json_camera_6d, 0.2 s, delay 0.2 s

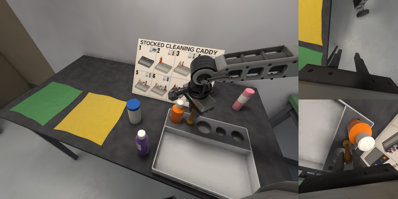R 180 50 481, 18 61 77, -37 -69 63, 23. L -422 128 276, 0 68 74, -33 70 -64, 40. Base. Camera 512, 0 -68 -73
{"right": {"position": [0.180, 0.050, 0.481], "rotation": [-0.913, 0.397, -0.097, -0.365, -0.687, 0.628], "gripper": 0.023}, "left": {"position": [-0.422, 0.128, 0.276], "rotation": [0.946, 0.237, -0.223, -0.325, 0.696, -0.640], "gripper": 0.040}, "base": [0.000, 0.000, 0.000]}

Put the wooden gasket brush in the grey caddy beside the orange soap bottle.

{"right": {"position": [0.180, 0.064, 0.496], "rotation": [-0.913, 0.396, -0.098, -0.366, -0.688, 0.627], "gripper": 0.017}, "left": {"position": [-0.421, 0.128, 0.276], "rotation": [0.946, 0.237, -0.223, -0.325, 0.696, -0.640], "gripper": 0.040}, "base": [0.000, 0.000, 0.000]}
